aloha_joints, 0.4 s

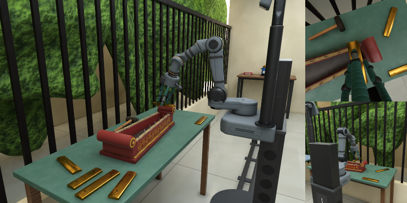R joints -23 16 0 123 -20 41 -21, 567 75 185, 38 -5 -92, 37 -91 20, 52. Torso joints 629. Base. Camera -100 1303 526, 50 -83 -24, -86 -52 -1
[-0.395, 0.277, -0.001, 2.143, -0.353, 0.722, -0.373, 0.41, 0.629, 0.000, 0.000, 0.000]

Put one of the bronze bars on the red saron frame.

[-0.451, 0.216, 0.091, 2.118, -0.323, 0.629, -0.368, 0.31, 0.629, 0.000, 0.000, 0.000]
